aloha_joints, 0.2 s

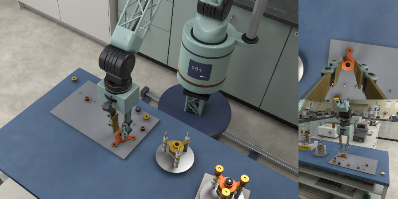R joints 12 38 94 0 49 3, 828 -166 922, -1 0 -100, -26 -97 0, 36. Torso joints 27. Base. Camera 1555 172 1939, -65 -21 -73, -34 94 4
[0.205, 0.664, 1.634, 0.000, 0.850, 0.057, 0.21, 0.027, 0.000, 0.000, 0.000]

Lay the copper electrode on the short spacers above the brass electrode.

[0.205, 0.679, 1.646, 0.000, 0.821, 0.058, 0.21, 0.027, 0.000, 0.000, 0.000]
